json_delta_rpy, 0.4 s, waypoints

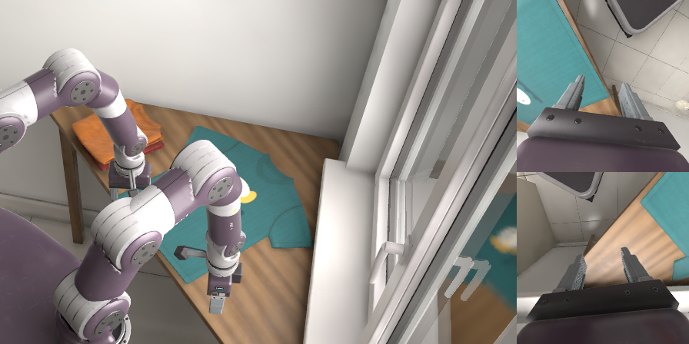R 363 -249 158, -1 0 -100, 81 59 -1, 64. L 435 87 138, -1 0 -100, -65 76 0, 64. Base. Camera -355 -704 1604, 56 32 -76, 61 -78 12

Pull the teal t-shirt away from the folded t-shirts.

{"right": {"position": {"x": 24.6, "y": 41.6, "z": -23.4}, "rotation": {"roll": 0.1, "pitch": -0.4, "yaw": -16.3}, "grip": 0.60}, "left": {"position": {"x": 25.8, "y": 29.1, "z": -16.8}, "rotation": {"roll": 0.1, "pitch": -0.4, "yaw": 12.1}, "grip": 0.61}, "base": {"forward": 0.0, "left": -0.1, "turn_left": 0.0}}
